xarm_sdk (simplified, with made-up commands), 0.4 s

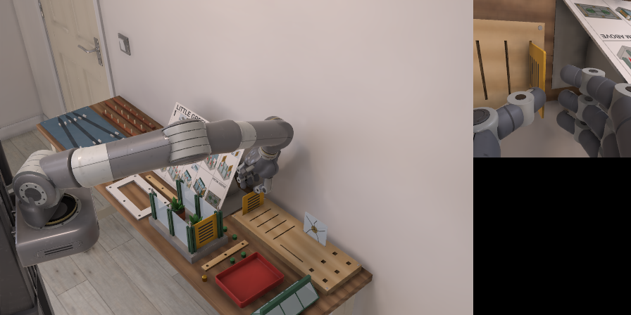R 693 150 960, -13 35 -93, -31 87 38, 14, tips 0 -19 176, 30 17 178, 0 17 178, -30 17 178. Camera 189 -1141 2026, 27 78 -57, 94 -34 -2
arm.set_servo_cartesian([692.8, 150.1, 959.7, 158.0, 0.0, -160.3])
arm.set_gripper_position(75)
arm.move_thumb(0.0, -19.5, 175.5)
arm.move_index(30.3, 17.3, 178.2)
arm.move_middle(0.0, 17.4, 177.8)
arm.move_ring(-30.3, 17.3, 177.6)

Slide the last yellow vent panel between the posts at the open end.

arm.set_servo_cartesian([692.3, 149.6, 954.9, 158.1, 0.2, -160.4])
arm.set_gripper_position(77)
arm.move_thumb(0.0, -19.6, 175.5)
arm.move_index(30.3, 17.4, 178.1)
arm.move_middle(0.0, 16.9, 177.8)
arm.move_ring(-30.3, 17.4, 177.5)
